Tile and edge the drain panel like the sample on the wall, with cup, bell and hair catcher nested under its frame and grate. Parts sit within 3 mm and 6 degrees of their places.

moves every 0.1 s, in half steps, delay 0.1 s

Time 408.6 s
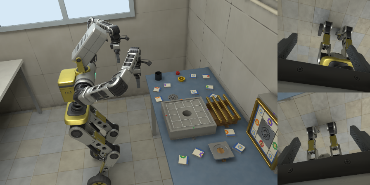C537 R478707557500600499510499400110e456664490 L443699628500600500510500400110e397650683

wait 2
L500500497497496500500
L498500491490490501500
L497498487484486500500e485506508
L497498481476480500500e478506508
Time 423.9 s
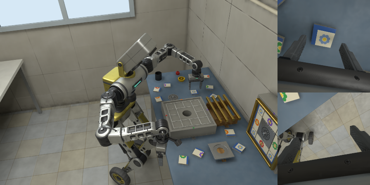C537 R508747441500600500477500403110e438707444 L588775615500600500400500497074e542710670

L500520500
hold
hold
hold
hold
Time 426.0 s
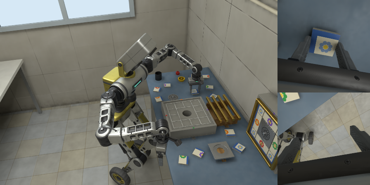C537 R509747441500600500477500403110e438707444 L588779615500600500400500494055e543710669

L497456484500468500500
L496458477502464499500
L495464470500462500500
L494468466500462500500
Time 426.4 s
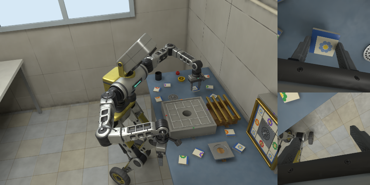C537 R508747441500600500477500403110e438707444 L587769611501600500405501470055e544709669

L494472463500462500500
L493474461500462500500e521486479
L493478458500464500500e521484476
L492482457500464500500e521486476
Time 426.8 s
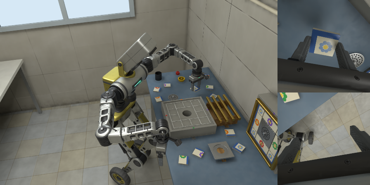C537 R509747441500600500477500403110e437706444 L586763602500600500417500444055e548708665

L492484457500462500500
L493482456500462500500
L493484456500462500500
L493488456498462501500
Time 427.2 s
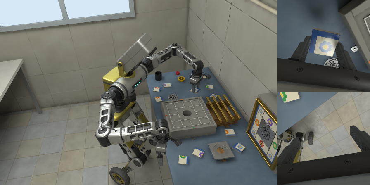C537 R508747441500600500477500403110e438707444 L584759593500600501436501423055e553705659

L493490456498464501500
L492490454500464500500
L492492454500462500500
L492494454500462500500
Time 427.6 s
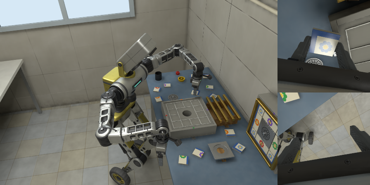C537 R508747441500600500477500403110e438707444 L582757583500600501460500408055e558703652

L492494454499462498500
L492496454499464498500e517486464
L493498453500464500500
L493498453500462500500
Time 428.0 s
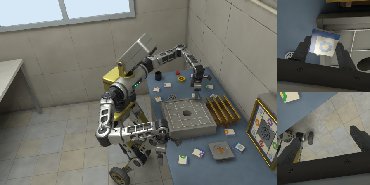C537 R508747441500600500477500403110e438706444 L580756571500600501491500400055e563700641

L492502454500464500500
L493506461500474500500
L495508470500486500500
L497506484
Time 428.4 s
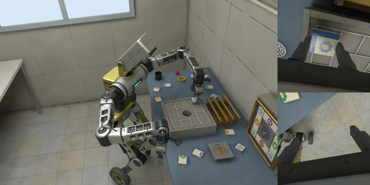C537 R508747441500600500477500403110e438706444 L579757564500600501510501401055e565699635

L499502496497498500500
hold
L500498500500500500500
hold
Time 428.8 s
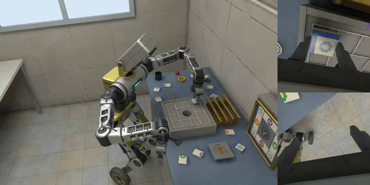C537 R508747441500600500477500403110e438706444 L578758562500600500512500401055e565700633

L500500500
L498510501
L498518501
L500520500
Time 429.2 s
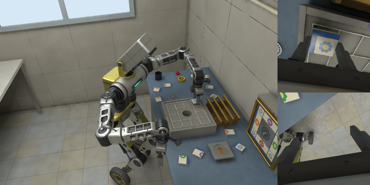C537 R508747441500600500477500403110e437706444 L578759562500600500512500401055e566700633

L500518500
L500514500
L500510500
hold
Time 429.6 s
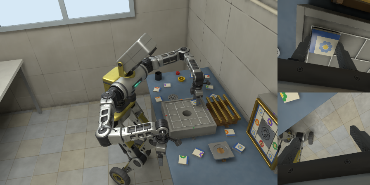C537 R508747441500600500477500403110e437706444 L578763562500600500512500401055e566702633

hold
L500500500500500500510
L500500500500500500507
hold
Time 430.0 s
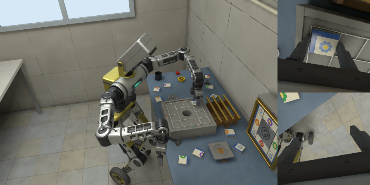C537 R508747441500600500477500403110e437706444 L578763562500600500512500401064e566702633

hold
L501496502
L501480504500502500500
L503464513500508500512
L513464542500520500500e486488533
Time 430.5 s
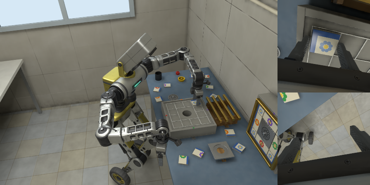C537 R509747441500600500477500403110e437706444 L578761563500600500511500401062e566701634

L527476570500530500500e478494554
L540492579500536500500e477504555
L553506576501538502500
L563516569501538502500
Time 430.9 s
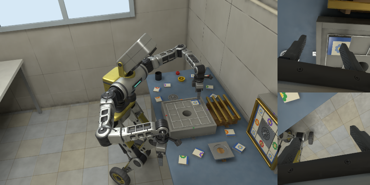C537 R508747441500600500477500403110e438707444 L584756575500600500491500400074e561700644

L570522561502538499500
L574528555500540497500
L575534549500540500500
L577538542500538500500
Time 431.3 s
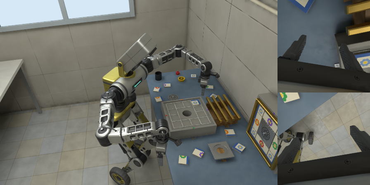C537 R508747441500600500477500403110e437707444 L601761590500600500459500409074e559705649

L576542535502538499500
L568550529502538499500e515510471
L554556522500534500500
L535548512499522498500
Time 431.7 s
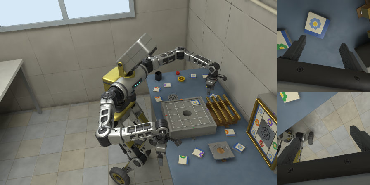C537 R508747441500600500477500403110e437707444 L615770597499600500438500422074e562707644

L517536504500510497500
L506518500
hold
L500500500500500500500
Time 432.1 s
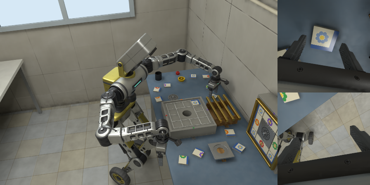C537 R508747441500600500477500403110e438707444 L620778599500600500430501429074e563709641

hold
hold
L500514500
L502524499
L502520499
